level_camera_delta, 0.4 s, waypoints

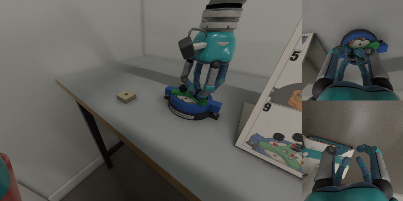R 208 564 -511, -1 100 -1, -87 -2 -49, 30, tips 0 -22 123, 21 0 123, 0 22 123, -21 0 123. L 116 135 235, -1 100 0, -100 -1 6, 13, tips 0 12 122, 14 0 123, 0 -15 123, -13 0 122. Base. Head 34 34. Camera 1016, 0 57 82, 100 0 0

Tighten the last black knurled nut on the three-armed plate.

R500500500t500500500i500500500m500500501r500500500 L501499499500501500507t500504501i504500500m500496500r496500501 B500500500 E500500
